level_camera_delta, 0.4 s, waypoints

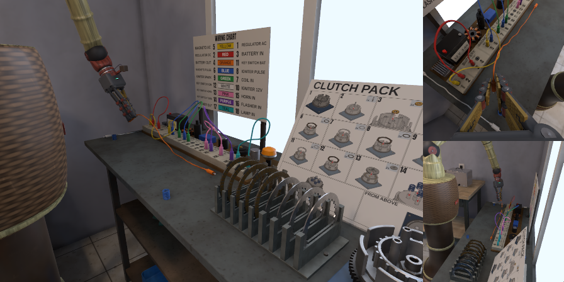R -336 220 1049, 46 87 -18, -29 -4 -96, 11. Camera 330, -1 31 95, 100 3 0

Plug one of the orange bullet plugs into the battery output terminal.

R521484476486447440489
